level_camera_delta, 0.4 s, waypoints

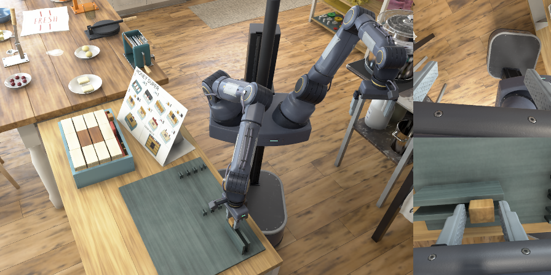R 119 1220 812, 0 100 0, -48 0 88, 41. L 585 858 1025, 0 100 0, -100 0 4, 110. Base. Camera 1314, 1 70 72, 100 -2 0

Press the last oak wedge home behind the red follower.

R500500500500500500479 L500500500500500500500 B500500500
